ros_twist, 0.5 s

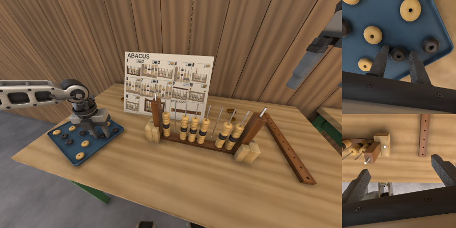R 370 -330 286, 0 0 -100, 0 -100 0, 110. L 427 302 17, 0 0 -100, 13 -99 0, 36. Base. Head 1 41. Camera 124 2 400, 76 1 -66, 2 -100 0

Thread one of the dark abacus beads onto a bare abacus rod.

right_twist: {linear: {x: 0.000, y: 0.000, z: 0.000}, angular: {x: 0.00, y: 0.00, z: 0.00}}
right_gripper: {position: 0.110}
left_twist: {linear: {x: 0.000, y: -0.001, z: 0.002}, angular: {x: 0.00, y: 0.00, z: 0.00}}
left_gripper: {position: 0.017}
cmd_vel: {linear: {x: 0.000, y: 0.000}, angular: {z: 0.000}}
head: {pan: 0.00, tilt: 0.00}
